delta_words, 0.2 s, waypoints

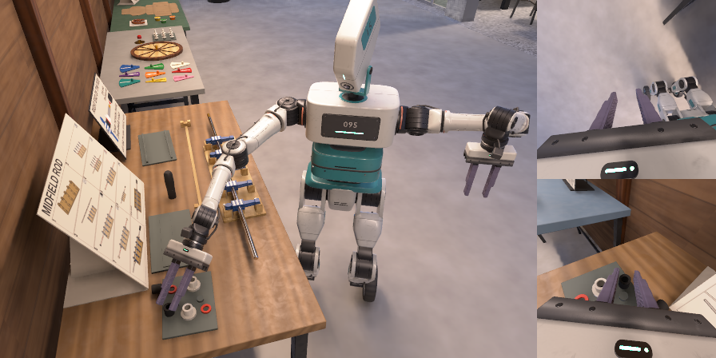R -298 944 722, -37 57 -73, -89 -1 45, 33. L 645 807 1032, 0 100 0, -98 0 19, 44. Base. Camera 994, -1 59 81, 100 2 0

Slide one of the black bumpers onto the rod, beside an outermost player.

R down 16 tipright 1 L up 1 tipaway 0 B499500500
